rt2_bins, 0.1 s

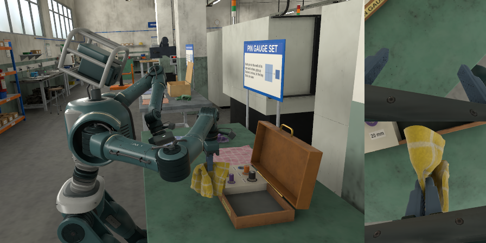R 441 -169 180, 1 9 -100, 1 -100 -9, 3. L 306 29 142, 28 -38 -88, -83 -56 -2, 109. Base. Camera 213 -1155 634, 13 96 -26, 99 -14 -5

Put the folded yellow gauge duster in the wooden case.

0 116 131 125 132 128 128 255 126 127 127 128 128 124 1 128 128 128
